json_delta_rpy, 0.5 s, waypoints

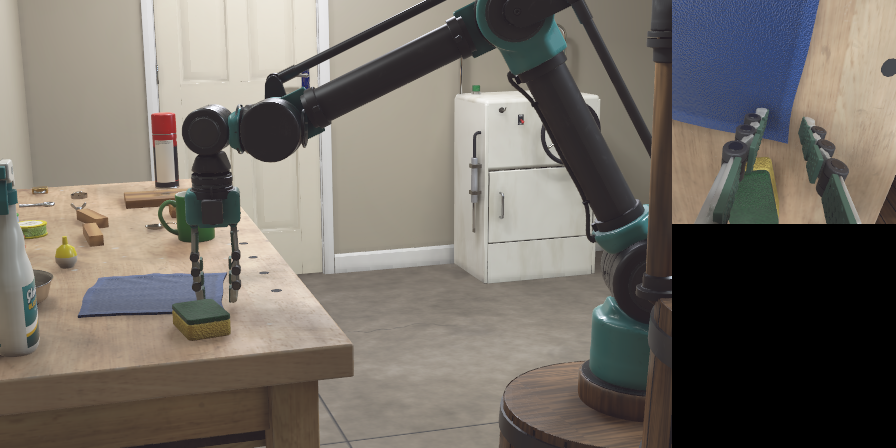R 436 590 909, 0 0 -100, -16 -99 0, 37. Camera -1088 765 1343, 95 -23 -21, -24 -97 -2

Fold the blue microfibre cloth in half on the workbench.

{"arm": {"position": {"x": 1.5, "y": 5.8, "z": -8.0}, "grip": 0.20}}
